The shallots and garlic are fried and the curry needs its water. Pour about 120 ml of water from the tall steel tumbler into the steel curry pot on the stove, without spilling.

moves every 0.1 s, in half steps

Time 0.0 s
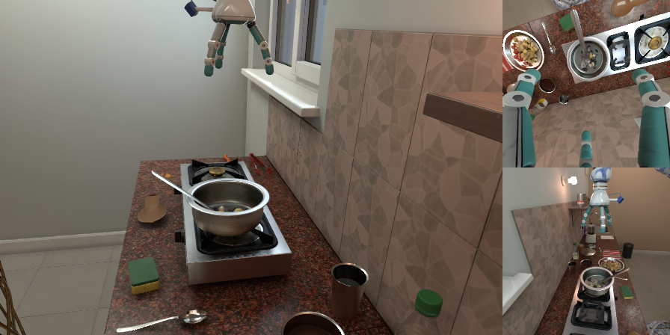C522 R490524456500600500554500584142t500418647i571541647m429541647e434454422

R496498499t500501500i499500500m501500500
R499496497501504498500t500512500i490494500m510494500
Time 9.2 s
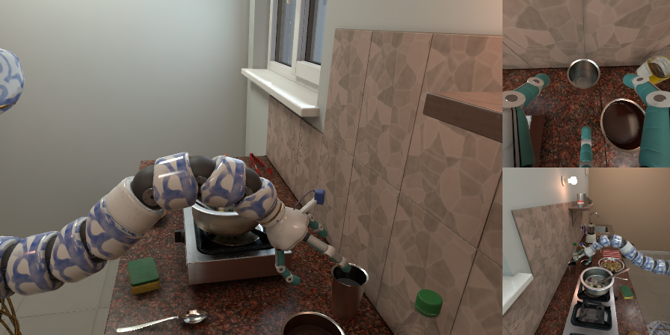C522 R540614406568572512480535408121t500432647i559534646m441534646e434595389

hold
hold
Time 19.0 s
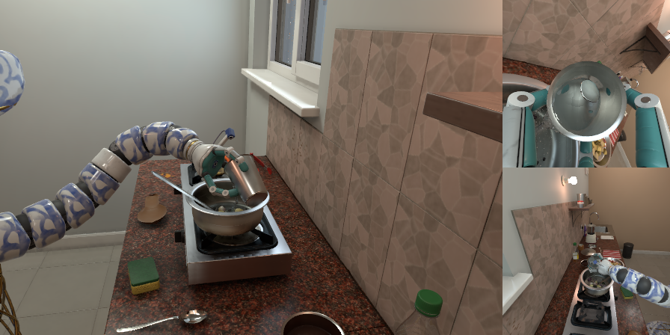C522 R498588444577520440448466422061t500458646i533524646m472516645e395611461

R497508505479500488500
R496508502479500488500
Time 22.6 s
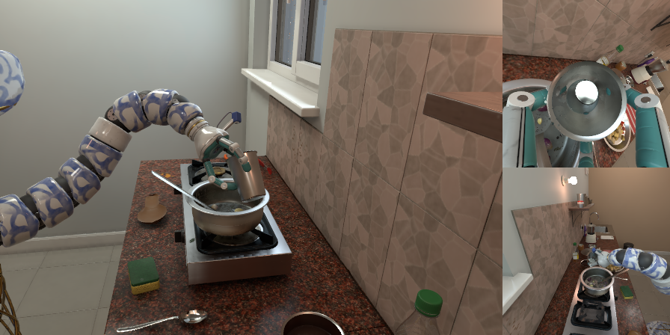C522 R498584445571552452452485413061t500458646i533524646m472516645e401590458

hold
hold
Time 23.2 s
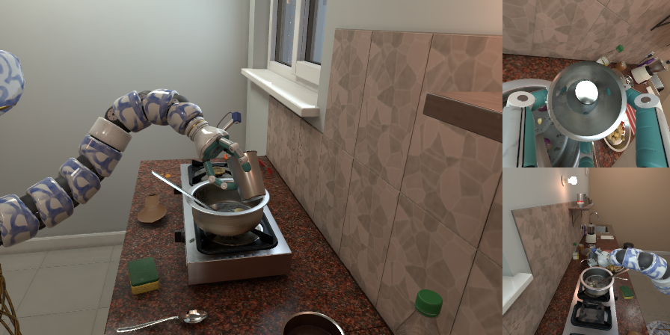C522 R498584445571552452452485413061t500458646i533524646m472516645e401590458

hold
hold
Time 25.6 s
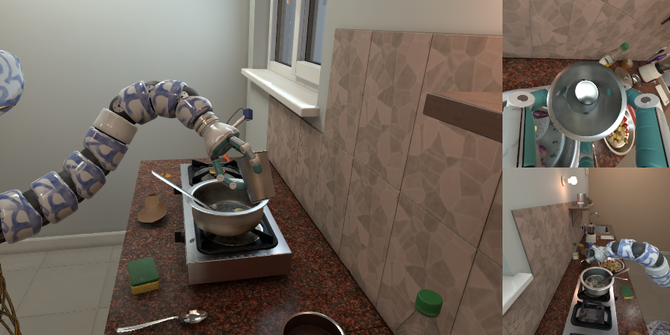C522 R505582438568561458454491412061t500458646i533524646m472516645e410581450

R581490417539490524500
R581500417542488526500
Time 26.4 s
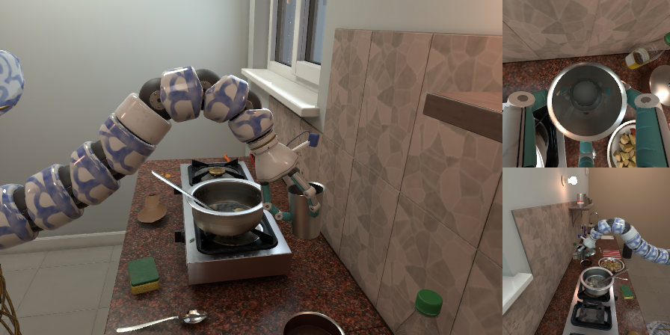C522 R531592416552585498466518408061t500458646i533524646m472516645e438562404

R572606457519486501500
R565616469512488496500
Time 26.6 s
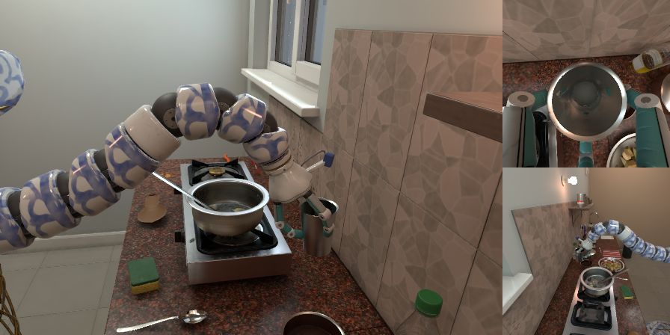C522 R537600412551586505469523408061t500458646i533524646m472516645e441564396

R558622479508490496500
R548628487
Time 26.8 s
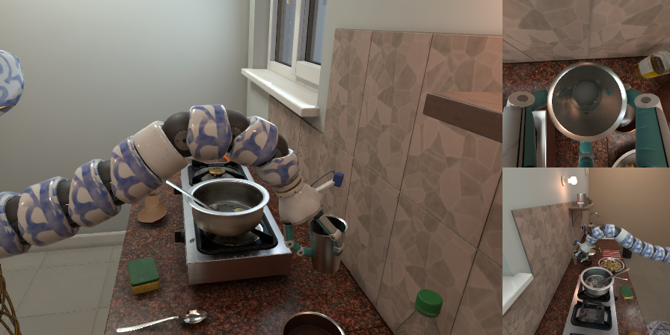C522 R542609410551586508472526407061t500458646i533524646m472516645e443568392

R539620493
R528612495
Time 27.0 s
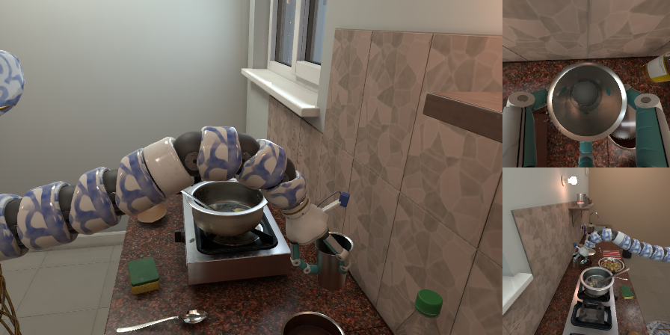C522 R546619409551585510473527407061t500458646i533524646m472516645e445572390

R518590498499498497500
R510572500
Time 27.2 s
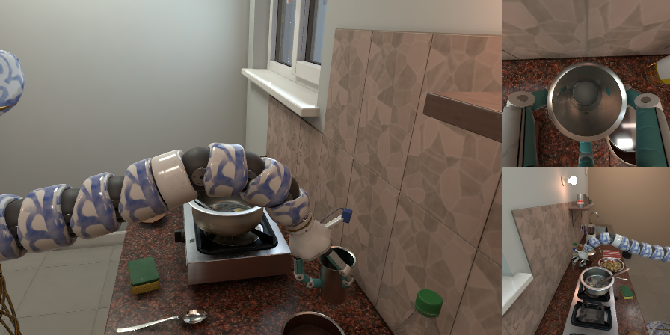C522 R548627408551585510474527407061t500458646i533524646m472516645e446574390

R506550502
R503536502
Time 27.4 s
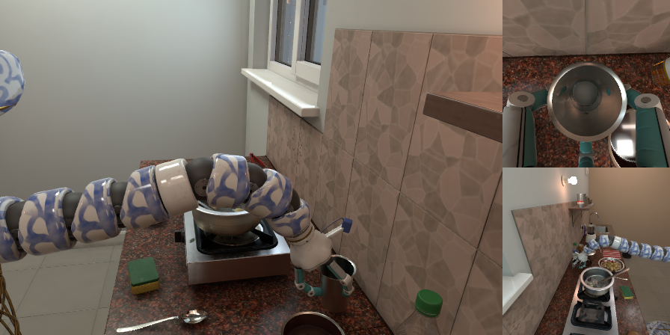C522 R548632408552585510474527407061t500458646i533524646m472516645e446577390

R502528501
R499522502
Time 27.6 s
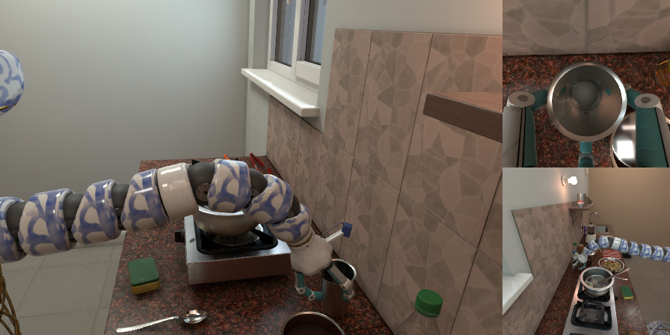C522 R549634409552585510474527407061t500458646i533524646m472516645e446578390

R499518502
R499512502
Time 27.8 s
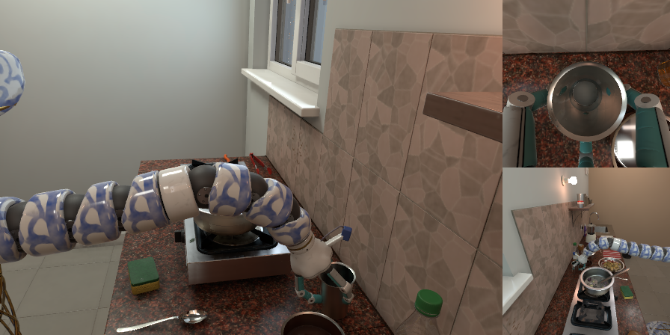C522 R549636409552585510474527407061t500458646i533524646m472516645e446578390

hold
hold
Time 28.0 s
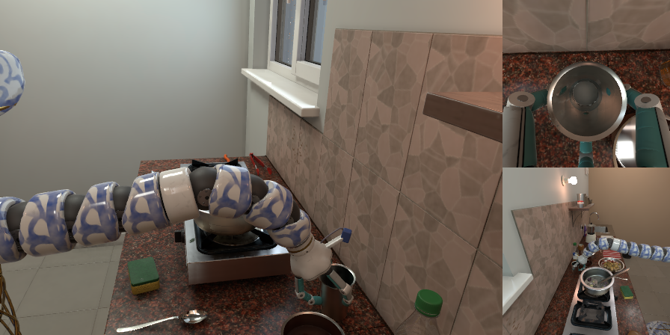C522 R549637409552585510474527407061t500458646i533524646m472516645e446579390

hold
hold
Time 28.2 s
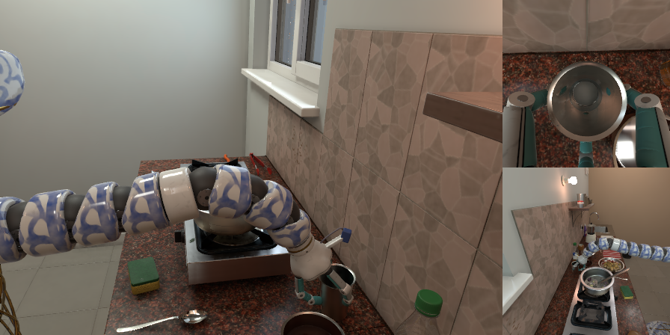C522 R549637409552585510474527407061t500458646i533524646m472516645e446579390

R498500499t500511498i488490497m509495497
Rt500502500i498498500m502499500
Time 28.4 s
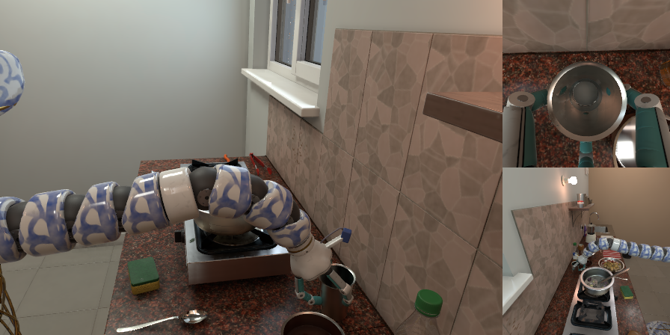C522 R549637409552585510474527407061t500458646i533524646m472516645e446579390

Rt500498500i501501500m499501500
Rt500497500i503502500m497502500
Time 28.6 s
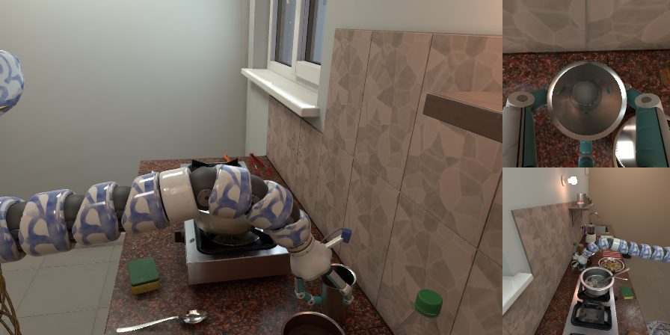C522 R549637409552585510474527407064t500456647i535525647m471516645e447579390

Rt500493500i506503500m490506501
Rt500480500i518508500m476514501
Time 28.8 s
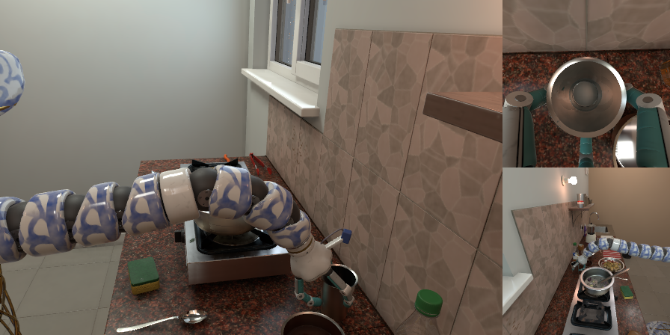C522 R549638409552585510474527407070t500453647i537526647m468518646e447579390

Rt500476499i517506500m478513501
Rt500487499
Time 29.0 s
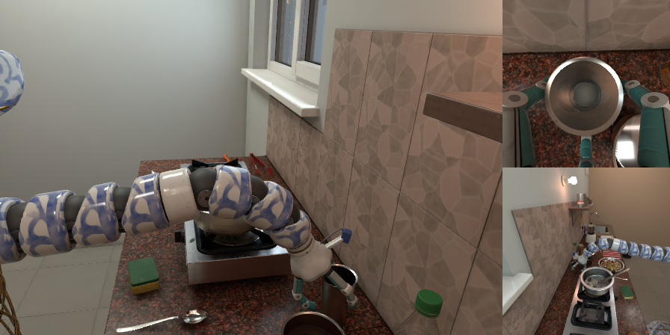C522 R549637409552585510474527407102t500437647i549531647m452528647e446579390

Rt500499500
Rt500505501i502500500
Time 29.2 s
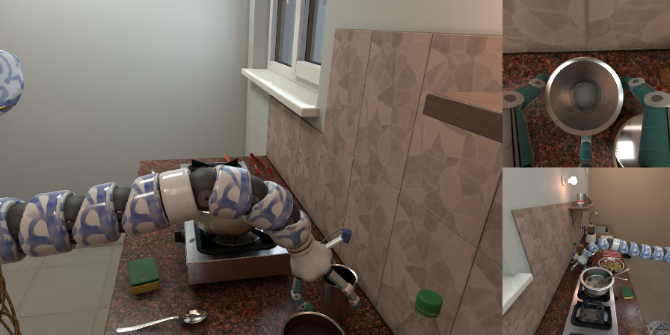C522 R549637409552585510474527407111t500434646i553532647m447531647e446579390

hold
hold
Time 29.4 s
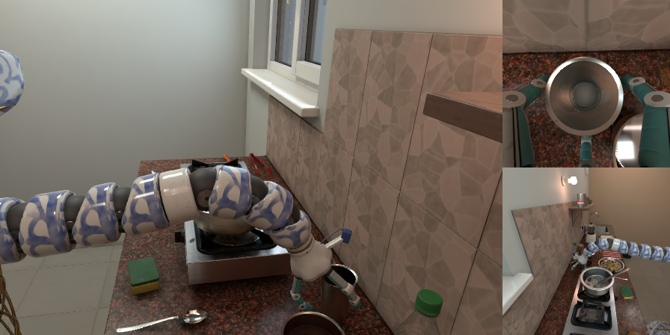C522 R549637409552585510474527407109t500437647i554532647m446531647e446579390

R497494501t500492500i508504500m492505500
R496486499t500483500i516509500m484509500
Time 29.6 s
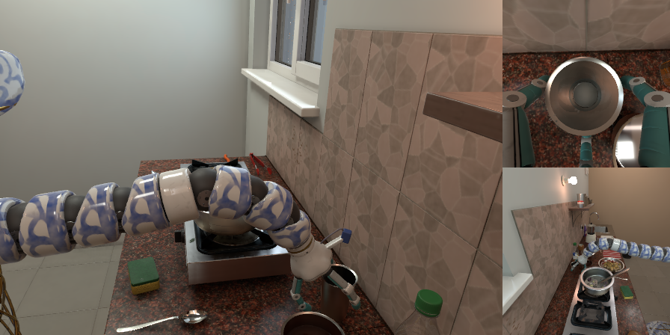C522 R549637409552585510474527407113t500435647i556532647m445532647e446579390

R491470499i515509500m484509500
R484448499i509505499
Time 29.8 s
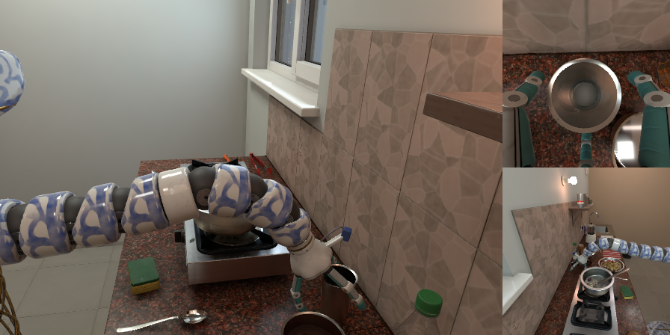C522 R549635409552585510475527407141t500422647i568540647m432540647e446579390

R475430495t500496500
R466410494t500497500e484496506
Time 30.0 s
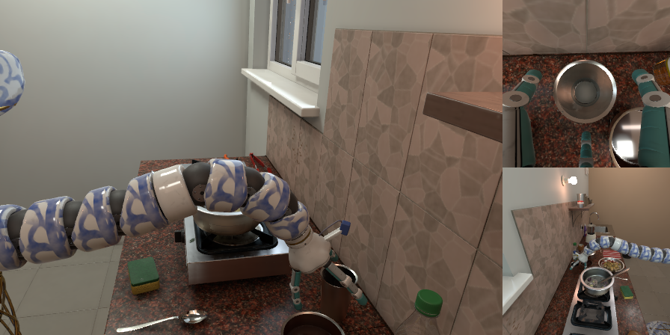C522 R547631408552585510475527407142t500420647i571541647m428541647e445581390

R458402491
R446394490
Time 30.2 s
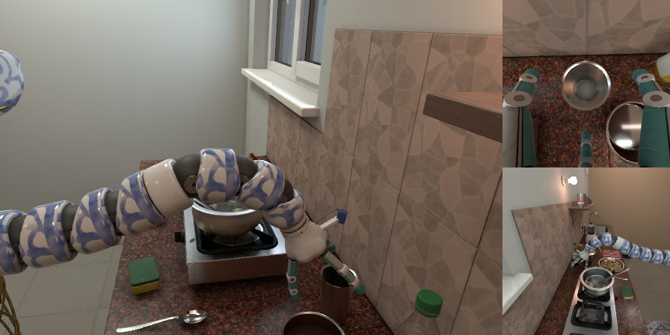C522 R544624408552585510475527407142t500418647i571541646m428541647e444581390

R436392488
R431404484
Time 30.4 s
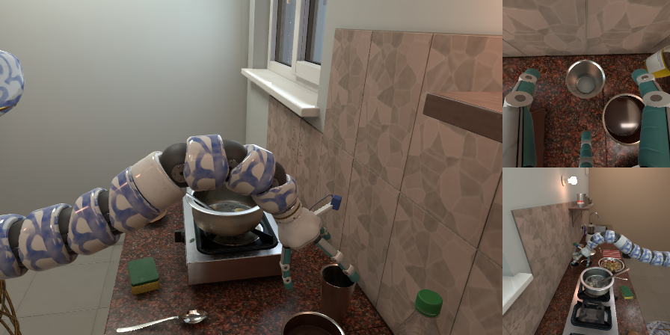C522 R540615407553584510475527407142t500417647i571541646m428541647e442580390

R432416486
R445432489
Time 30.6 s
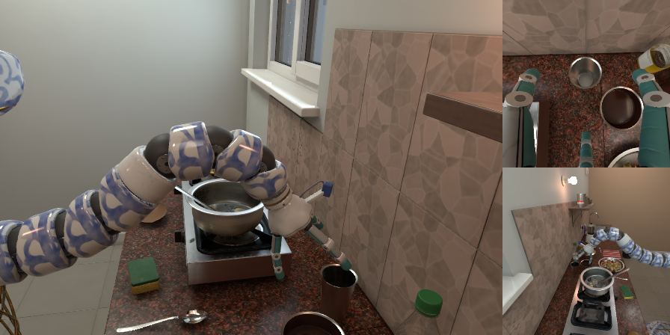C522 R535609406553584510475527407142t500417647i571541646m428541647e440580389

R457448492
R472472495
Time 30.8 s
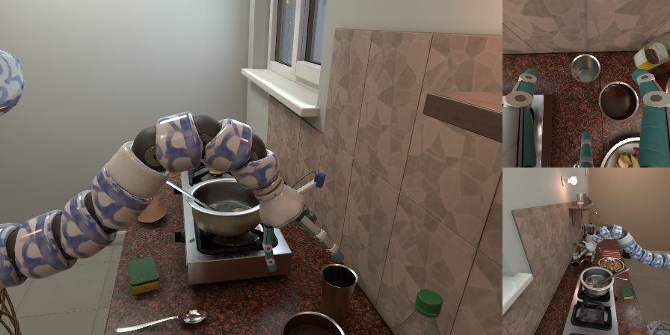C522 R532605405553584510475527407142t500417647i571541646m428541647e439580389

hold
hold
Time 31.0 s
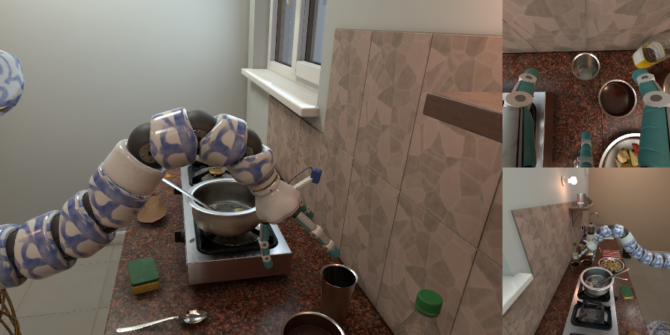C522 R529603405553584510475527407142t500417647i571541646m428541647e438579389

hold
hold
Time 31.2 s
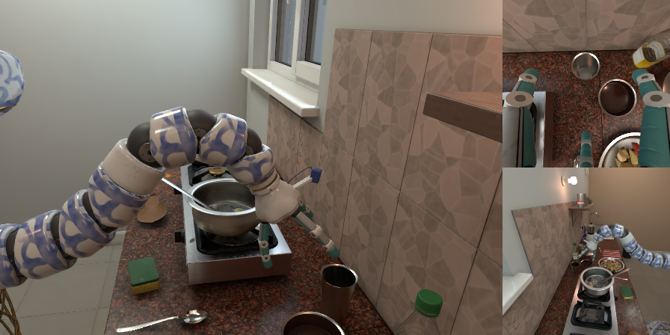C522 R529603405552585510474527407142t500417647i571541646m428541647e438579389

hold
hold
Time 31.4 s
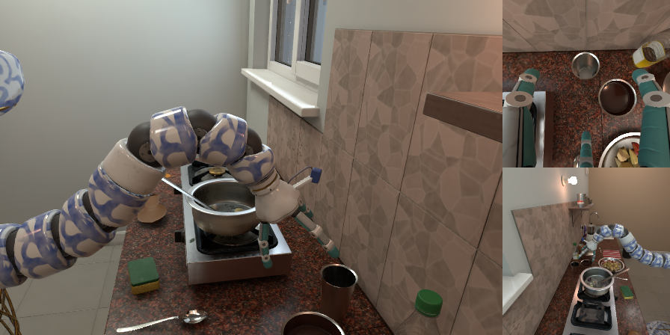C522 R529603405552585510474527407142t500417647i571541646m428541647e438579389

hold
hold
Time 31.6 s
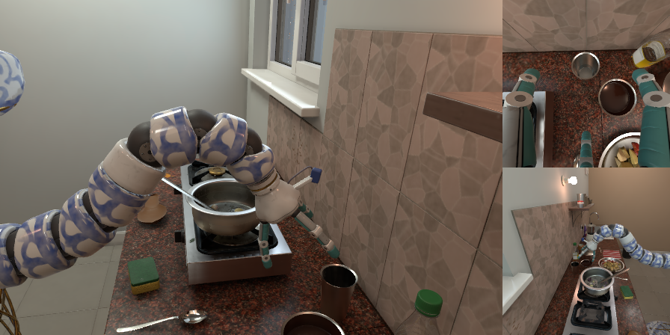C522 R529603405552585510474527407142t500417647i571541646m428541647e438579389

hold
hold
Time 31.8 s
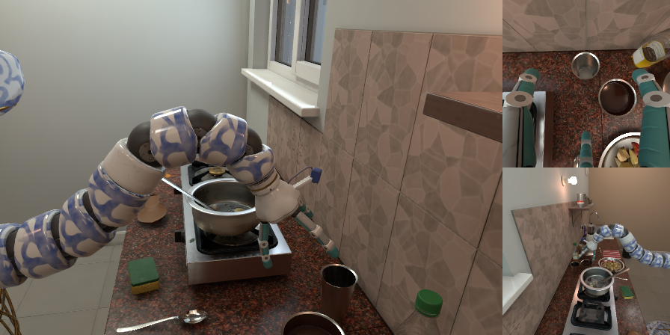C522 R529603405552585510474527407142t500417647i571541646m428541647e438579389

hold
hold
